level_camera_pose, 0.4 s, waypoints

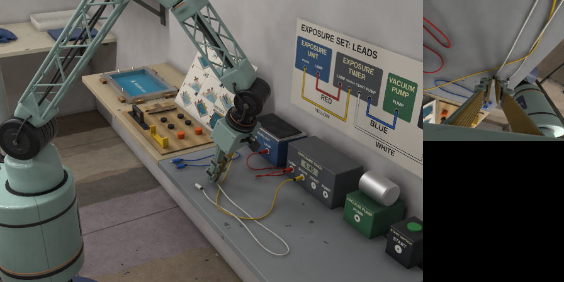R 11 846 1391, -31 91 28, -67 0 -74, 10. Base. Camera 886, 0 46 89, 100 0 0
R503711598469591528433500426010 B500500500

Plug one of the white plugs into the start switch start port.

R512701589474591533421500439000
